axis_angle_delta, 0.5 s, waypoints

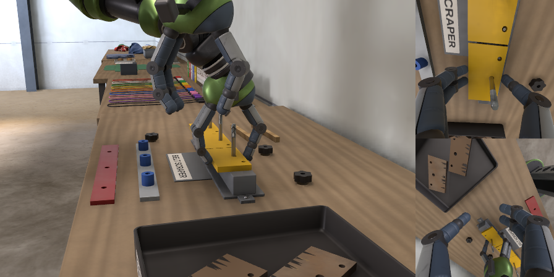R 392 -333 182, 0 0 -100, -86 50 0, 51, tips 0 -34 146, 12 34 146, -12 33 147. L 470 -153 56, -2 0 -100, 100 1 -2, 57, tips 0 37 145, 12 -36 147, -12 -37 147. Base. Camera 307 -892 280, 16 95 -25, 98 -17 -1

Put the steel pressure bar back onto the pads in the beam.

right position: -4.0 13.4 -2.8; rotation: 0.01 0.00 1.00 18.9; gripper: 4.6; thumb: 0.0 0.3 0.0; index: 0.0 -0.3 0.0; middle: 0.0 -0.2 -0.1
left position: -0.3 0.3 3.8; rotation: -0.02 -0.70 0.71 0.7; gripper: 7.1; thumb: 0.0 0.7 0.0; index: 0.0 -0.7 0.0; middle: 0.0 -0.7 0.0
base: 0.0 0.0 0.0
